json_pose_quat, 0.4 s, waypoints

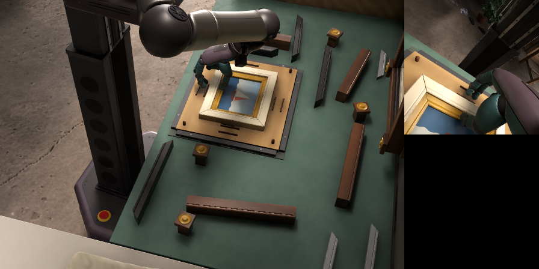R 263 -29 47, -1 -4 -100, -100 -9 1, 33, tips 15 22 124, 23 70 125, 6 70 125, -10 41 59, -22 40 53. Base. Camera 630 -1013 1043, -25 61 -75, 93 38 0
{"arm": {"position": [0.263, -0.029, 0.047], "rotation": [0.016, 0.737, -0.676, 0.010], "gripper": 0.033, "thumb": [0.015, 0.022, 0.124], "index": [0.023, 0.070, 0.125], "middle": [0.006, 0.070, 0.125], "ring": [-0.010, 0.041, 0.059], "little": [-0.022, 0.040, 0.053]}, "base": [0.000, 0.000, 0.000]}

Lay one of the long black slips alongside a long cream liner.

{"arm": {"position": [0.259, -0.091, 0.072], "gripper": 0.026, "thumb": [0.015, 0.025, 0.124], "index": [0.023, 0.069, 0.125], "middle": [0.006, 0.069, 0.125], "ring": [-0.010, 0.040, 0.066], "little": [-0.021, 0.039, 0.060]}}
